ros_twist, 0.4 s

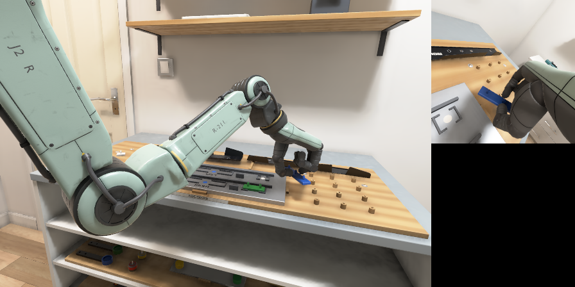R 674 12 62, 13 -1 -99, 90 -42 12, 7, tips 22 37 129, 24 73 130, 8 54 76, -14 52 68. Base. Camera 157 -350 312, 55 79 -27, 82 -57 3

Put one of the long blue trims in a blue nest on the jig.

twist: {linear: {x: -0.073, y: 0.133, z: -0.001}, angular: {x: 0.02, y: -0.01, z: 0.72}}
gripper: {position: 0.000}
thumb: {thumb_x: 0.000, thumb_y: 0.000, thumb_z: 0.000}
index: {index_x: 0.000, index_y: 0.000, index_z: 0.000}
middle: {middle_x: 0.000, middle_y: 0.000, middle_z: 0.000}
ring: {ring_x: 0.000, ring_y: 0.000, ring_z: 0.000}
cmd_vel: {linear: {x: 0.000, y: 0.000}, angular: {z: 0.000}}
